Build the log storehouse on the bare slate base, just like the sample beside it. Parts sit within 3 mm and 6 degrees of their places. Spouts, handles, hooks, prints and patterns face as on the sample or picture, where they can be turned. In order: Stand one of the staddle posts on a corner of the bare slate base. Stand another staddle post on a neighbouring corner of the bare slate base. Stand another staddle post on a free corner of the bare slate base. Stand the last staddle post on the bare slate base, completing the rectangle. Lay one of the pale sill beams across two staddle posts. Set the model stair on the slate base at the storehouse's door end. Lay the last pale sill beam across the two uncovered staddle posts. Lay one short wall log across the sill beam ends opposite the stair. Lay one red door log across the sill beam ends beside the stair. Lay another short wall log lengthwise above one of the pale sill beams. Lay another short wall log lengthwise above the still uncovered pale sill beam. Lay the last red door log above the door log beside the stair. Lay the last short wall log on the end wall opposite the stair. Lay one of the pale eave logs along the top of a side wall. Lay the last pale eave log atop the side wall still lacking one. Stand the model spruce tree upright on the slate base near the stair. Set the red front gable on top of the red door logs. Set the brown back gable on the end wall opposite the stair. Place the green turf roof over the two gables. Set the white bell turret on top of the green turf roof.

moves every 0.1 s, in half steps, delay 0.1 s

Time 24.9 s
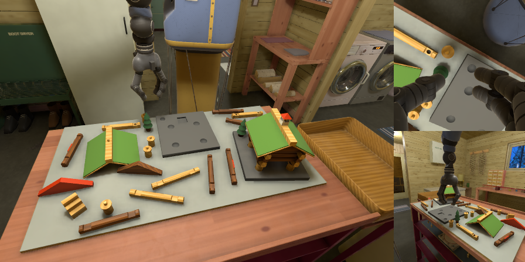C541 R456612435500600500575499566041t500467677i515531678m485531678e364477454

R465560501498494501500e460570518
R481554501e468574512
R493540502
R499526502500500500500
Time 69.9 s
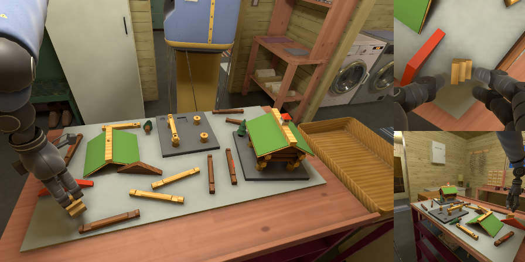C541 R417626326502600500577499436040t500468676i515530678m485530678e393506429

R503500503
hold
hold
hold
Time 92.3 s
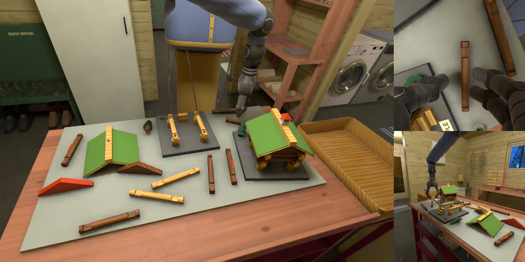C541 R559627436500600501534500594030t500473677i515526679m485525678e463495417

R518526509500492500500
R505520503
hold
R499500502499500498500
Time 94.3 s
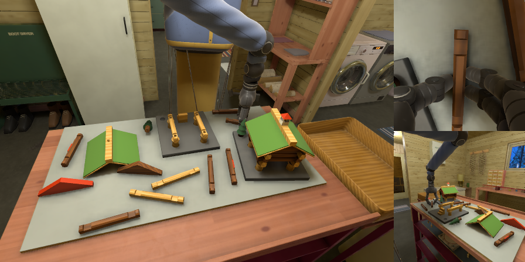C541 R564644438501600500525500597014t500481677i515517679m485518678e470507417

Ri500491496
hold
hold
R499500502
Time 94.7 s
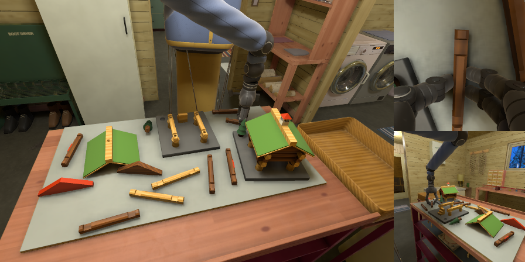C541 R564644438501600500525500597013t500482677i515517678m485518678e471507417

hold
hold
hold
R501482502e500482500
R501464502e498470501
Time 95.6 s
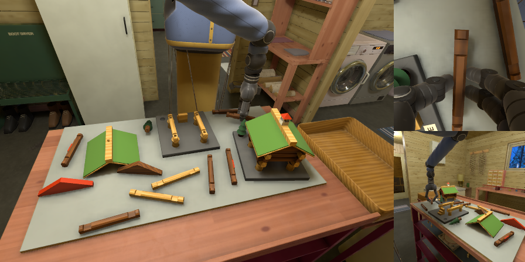C541 R563634438501600500525500597013t500482677i515517678m485518678e468498417

R445430467500490500500
R428444458502484501500e417446507
R420460450502480501500
R417470447499478502500
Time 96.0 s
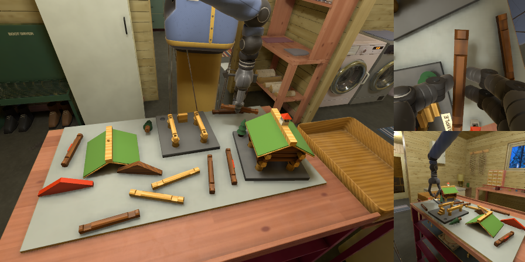C541 R552619431501600500519500598013t500482677i515517678m485518678e454486418

R415480447499478502500
R417486447500478500500
R415494447500478500500e419484516
R414500449499478502500e428486516
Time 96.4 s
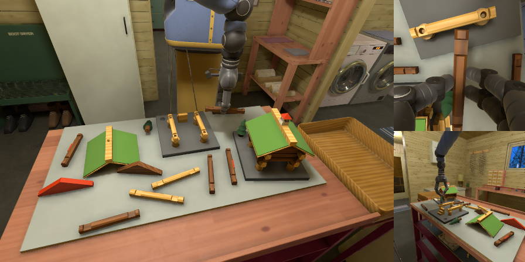C541 R536614421501600500505500600013t500482677i515517678m485518678e435480421

R415502447499478502500e429492517
R416508449499478502500e434498516
R421512453499480502500e438502515
R429514457500484500500e445504514
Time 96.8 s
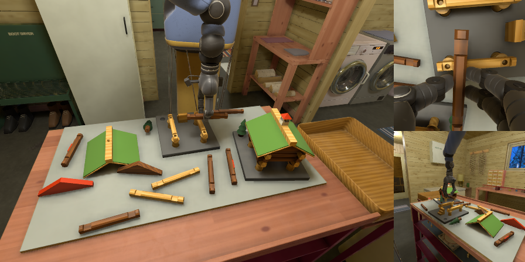C541 R515615407501600500486500599013t500482677i515517678m485518678e420478424

R443516464500488500500
R459518475
R479520486498498501500
R493518496
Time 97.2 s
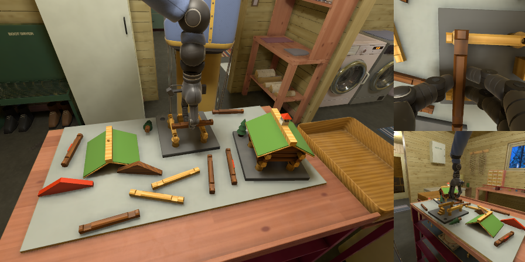C541 R502619399501600501477500597013t500482677i515517678m485518678e411479427

R501512502
hold
hold
hold
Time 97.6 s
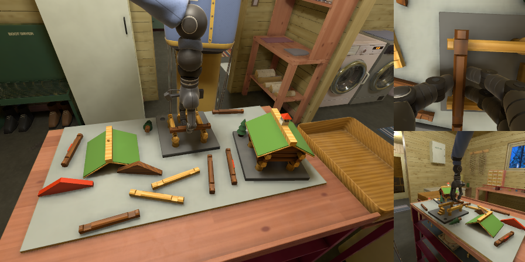C541 R501622398501600500477500597013t500482677i515517678m485518678e410481426

hold
R502504501
R502510501501498498500
R502514501i500492497m500492497
R502516501501500498500
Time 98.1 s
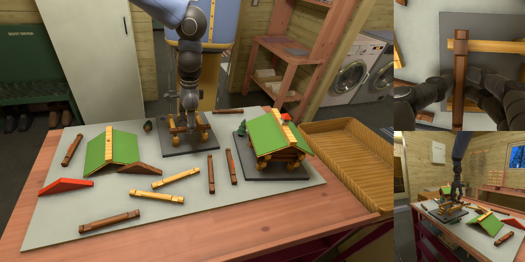C541 R501624398501600500476500597013t500482677i515517678m485518678e410482426

R503516503
R503514503
R503510503
R501506502
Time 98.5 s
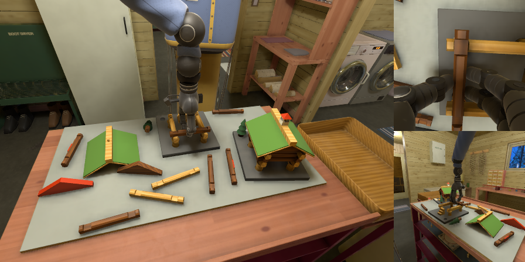C541 R501627398502600500476500597013t500482677i515517678m485518678e410485425

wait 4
Rt500505498i500496499m500496499
Rt500499500i500499500m500499500
Rt500498500i500501500m500502500
Rt500498500i500503500m500503500
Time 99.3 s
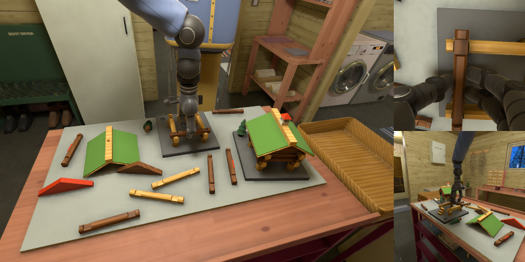C541 R501628398502600500476500597015t500480677i515517678m485518678e410486425

Rt500497500i500504500m500504500
Rt500496500i500505500m500504500
hold
hold
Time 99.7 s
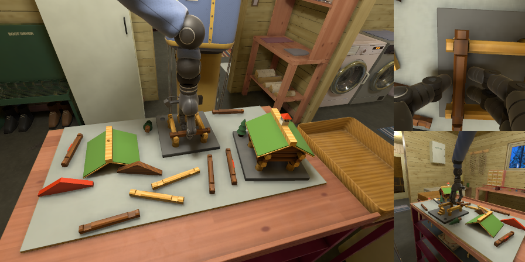C541 R501628398502600500476500597022t500477677i515521678m485522678e410486425

hold
hold
R501490502
R501474502
R494462500
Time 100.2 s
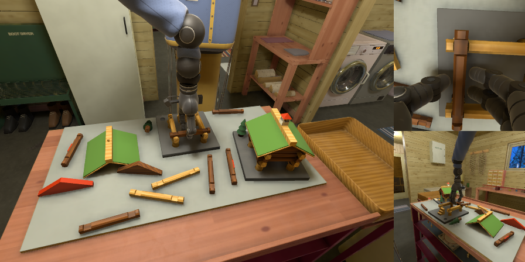C541 R500627398502600500476500597026t500475677i515523678m485523678e410486425

R481460501e482472514
R457466499502496501500t500497500i500503500m500503500
R429474494500488500500
R411486491500480500500
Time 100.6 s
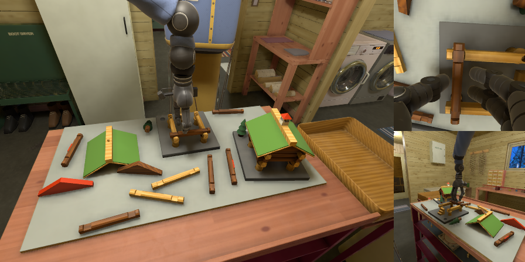C541 R494620397502600501474500597029t500474677i515525678m485525678e405480429

R407490492500472500500e438484533
R413494494501466502500
R415494492499464502500e436506533
R413494492499462502500e424524536
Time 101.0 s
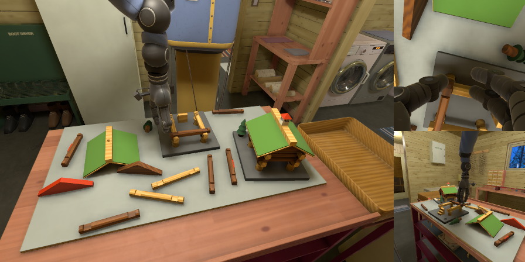C541 R474619395501600501454500589031t500472677i515526679m485526678e392476436

R411496493499464502500
R411498493499464502500e435520537
R413498492499464502500e434526539
R413500492499462502500e440522538
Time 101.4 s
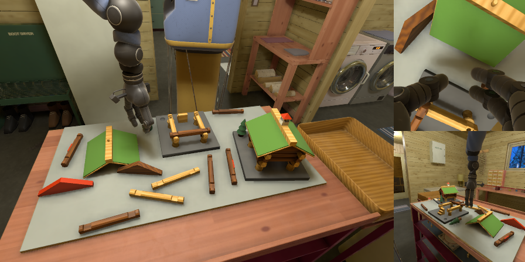C541 R454618393501600501432500573032t500472677i515526679m485526678e376479444

R415500492499464502500e442524539
R413500492499464502500e439530542
R413502494499464502500
R413502494499462502500
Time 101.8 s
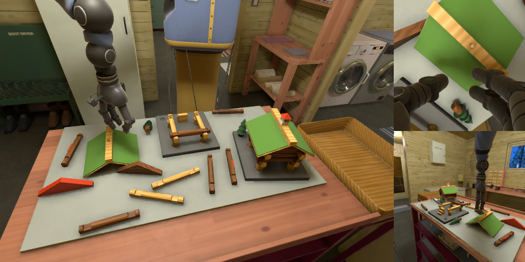C541 R435619390500600501415500552032t500472677i515526679m485526678e363484453

R413502492499462502500e450530541
R415506492500464500500
R411510493500464500500
R415508492498464501500
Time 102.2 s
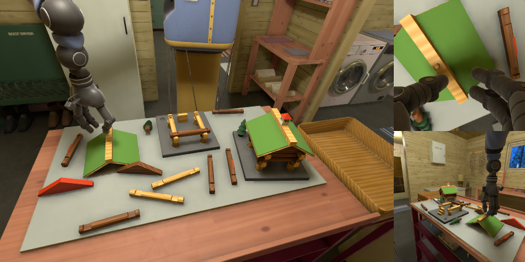C541 R418620389500600501405500530032t500472677i515526679m485526678e352488461

R415510492498464501500e467524533
R415516494499466502500e467536531
R417522493499470502500
R429528494498478501500
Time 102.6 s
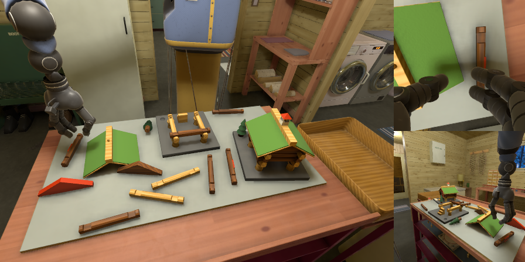C541 R397624386500600501400500502032t500472677i515526679m485526678e345492469

R449534497498486501500
R471534501499494502500
R490528499
R502518501
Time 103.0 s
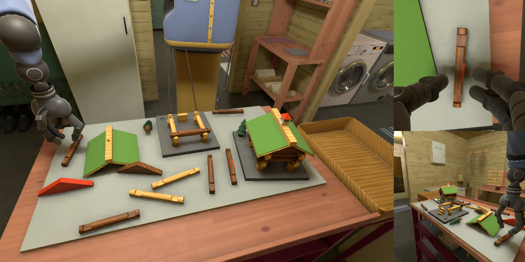C541 R387632385499600500400499492032t500472677i515526679m485526678e342496472

hold
hold
hold
hold
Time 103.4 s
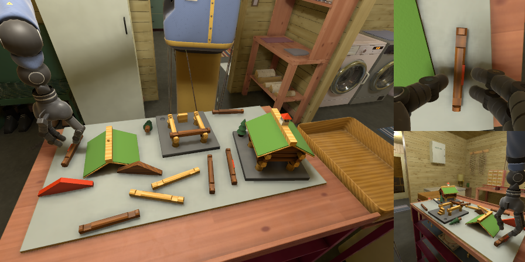C541 R387634385499600500400499492032t500472677i515526679m485526678e342498471

hold
R504496501
hold
hold
hold
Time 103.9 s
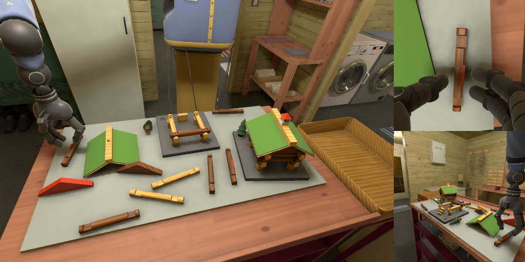C541 R387634385499600500400499492032t500472677i515526679m485526678e342498471

R501508504500498500500
R501520504
R501530504
R501534504499500498500t500505500i500495500m500496500
R501530504t500506500i500494500m500495500
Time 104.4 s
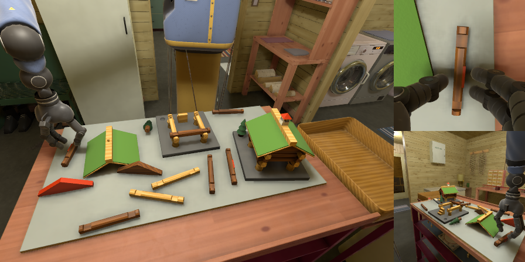C541 R387638385499600500400499492032t500472677i515526679m485526678e343500470

R499520502t500506500i500494500m500495500
R501512502t500506500i500494500m500495500
R503506503t500506500i500494500m500495500
Rt500503500i500494500m500495500
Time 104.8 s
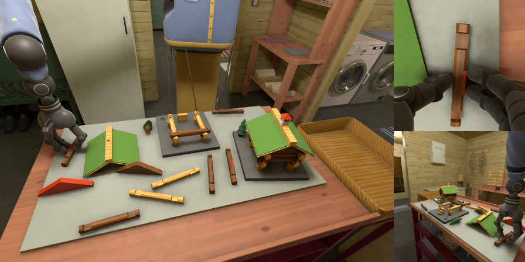C541 R387643385500600500400500492019t500479677i515520679m485521678e343503470

Rt500502499i500497499m500499500
Rt500506498i500495498m500497499
Rt500510496i500493497m500495498
Rt500512495i500491496m500493497
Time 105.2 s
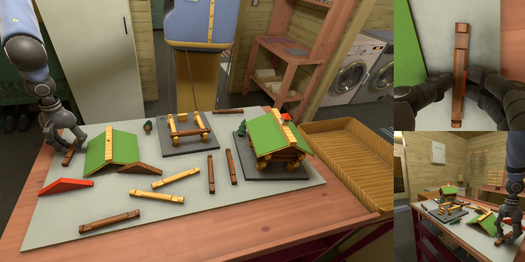C541 R387644386500600500400500492016t500480677i515518679m485519678e343503470

hold
R501494502
R501478502
R502460501e502478501
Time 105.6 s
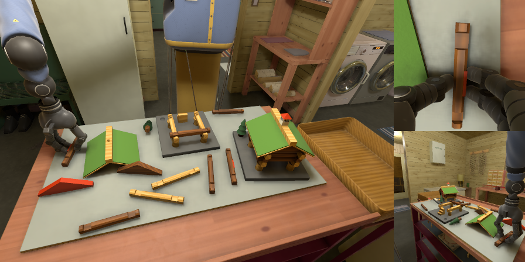C541 R387644386500600500400500492014t500482676i515518678m485519678e343503470

R506442502e498474506
R513432505e498472508
R533432515e501474504
R558438522500506500500
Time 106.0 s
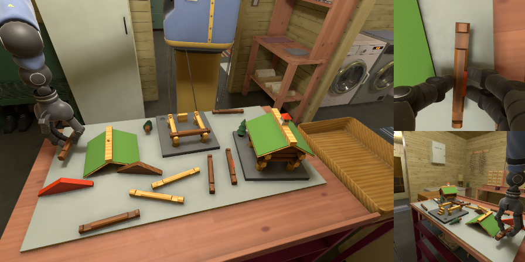C541 R387635386500600499400500492014t500482676i515518678m485519678e341497472

R579450531502516501500
R590458536502526501500
R592470535502532501500
R588476533500536500500
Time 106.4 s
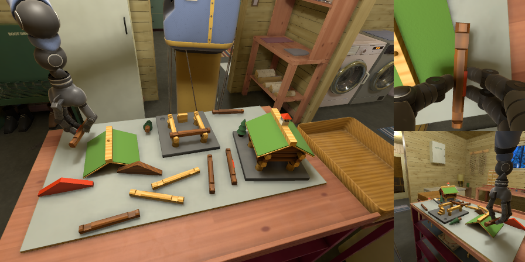C541 R403623392500600499400500503014t500482676i515518678m485519678e343493472

R590480534500538500500e524496471
R590484536502540501500e525494469
R590484536502540501500e528500466
R588488535501538498500e527502470
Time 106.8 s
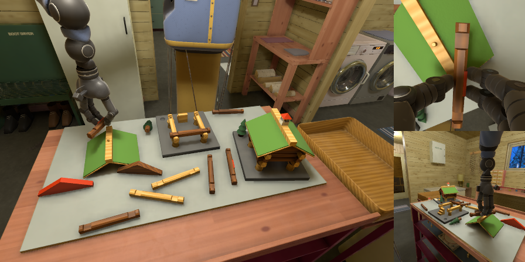C541 R422619399499600499405500530014t500482676i515518678m485519678e348491466

R590490534501538498500
R588490533501538498500
R588490535500538500500
R590492536500538500500
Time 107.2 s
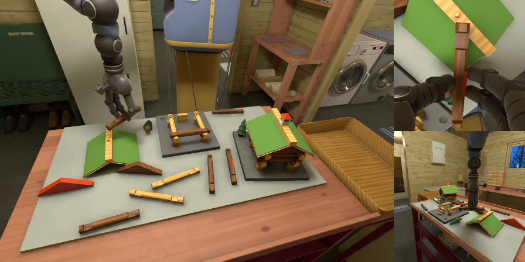C541 R440617406500600499417500555014t500482676i515518678m485519678e355491458

R590496536502538501500e547506454
R590496534502538499500e551502455
R590496534501538498500
R590498536500538500500t500509497m500492497
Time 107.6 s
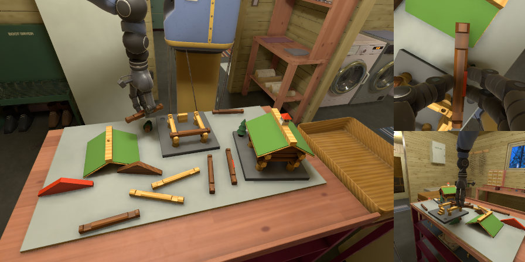C541 R456616412499600500433499574014t500482676i515518678m485519678e366492448

R588500535500538500500
R590502536500538500500e564504455
R588502533501534498500e575476458
R588504533501530498500e579478459
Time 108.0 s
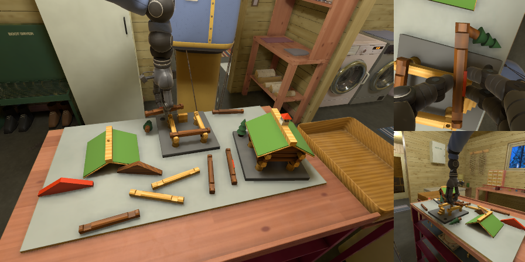C541 R477617421499600500459500591014t500481677i515518678m485518678e379493438

R575506528500520500500e565498465
R559512526500512500500e546516473
R535516515e525520484
R514518508e510520492
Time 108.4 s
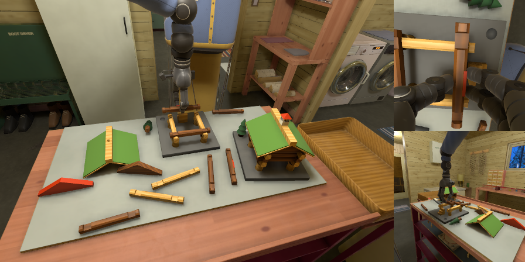C541 R493619427499600500474500597014t500481677i515518678m485518678e395491430

R503512503
hold
hold
hold
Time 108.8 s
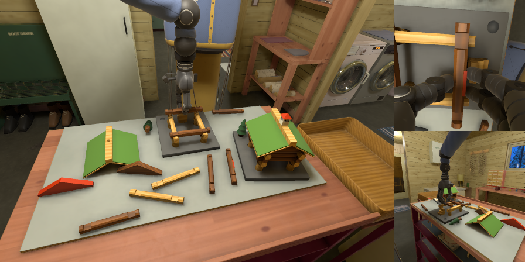C541 R495622427499600500475500597014t500481677i515518678m485518678e397493429

R503504503
R503512505502502499500
R501516504
R501516502
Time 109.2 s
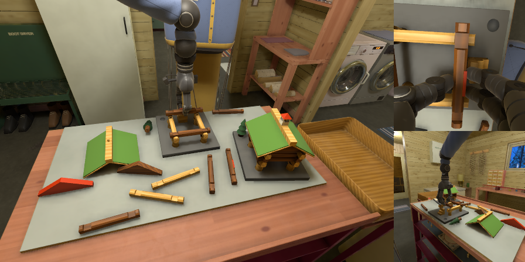C541 R495623428500600501475499597014t500481677i515518678m485518678e397494429

R503516503
R503516503
R503510503
R501506502
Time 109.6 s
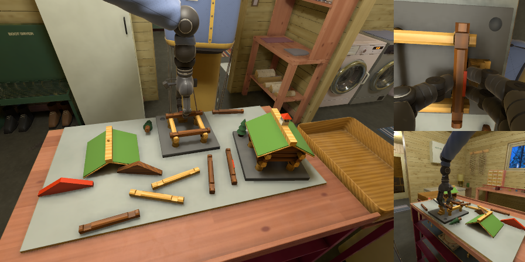C541 R495628428500600501476499597014t500481677i515518678m485518678e397497428

hold
hold
hold
Rt500505499i500496499m500496499
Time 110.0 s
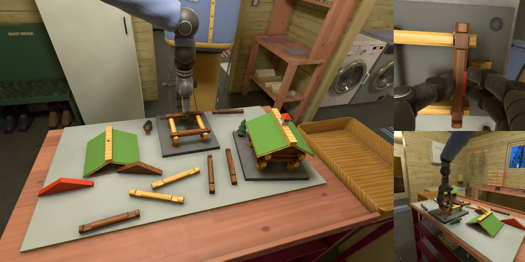C541 R495628428500600501476499597014t500481677i515518678m485518678e397498428

Rt500501500i500499500m500499500
Rt500499500i500502500m500502500
Rt500497500i500503500m500503500
Rt500496499i500504499m500504499
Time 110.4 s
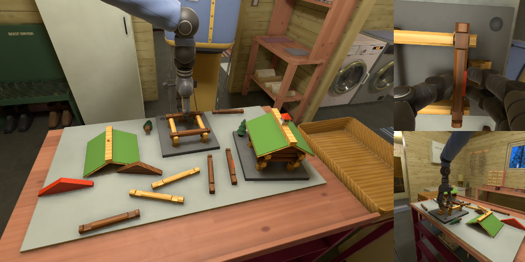C541 R495628428500600501476499597018t500480677i515520679m485520678e397498428

Rt500495500i500504500m500505500
Rt500496500i500503500m500502500
Rt500498500
R503490503
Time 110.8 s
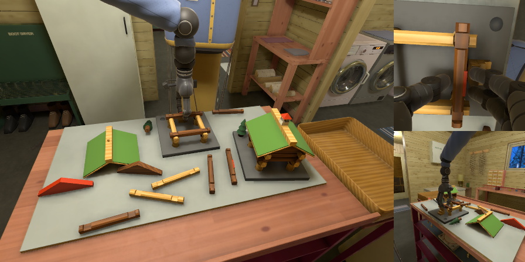C541 R495628428500600501476499597026t500475677i515523678m485524678e397498428

R503474503
R509460506
R518454511e512466501
R538460522t500498500i500502500m500502500
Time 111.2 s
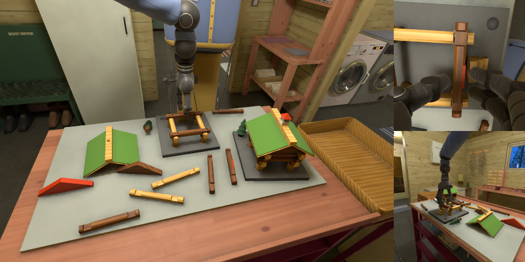C541 R496623429500600501476499597027t500475677i515524678m485524678e397495429

R563470537499502502500
R582486550499504502500t500499500
R594494558500506500500
R598502561500508500500
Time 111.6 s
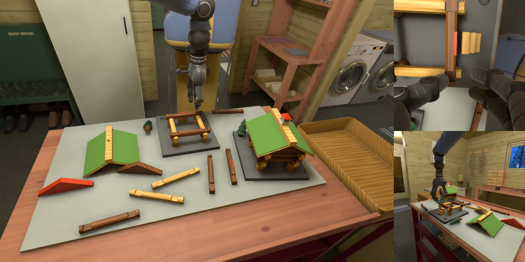C541 R510618437500600501478499597030t500473677i515526678m485525678e409491425

R596508558500508500500e605514472
R594514560500506500500
R594518560500506500500
R591524557499506498500
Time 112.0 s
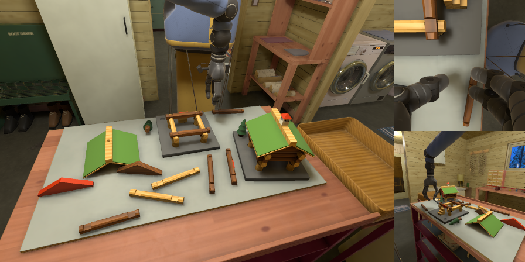C541 R527620448499600501482499598030t500473677i515526678m485525678e433494419

R584528551499506498500
R569536543500506500500
R550540532500504500500e563538498
R530538518e532530498
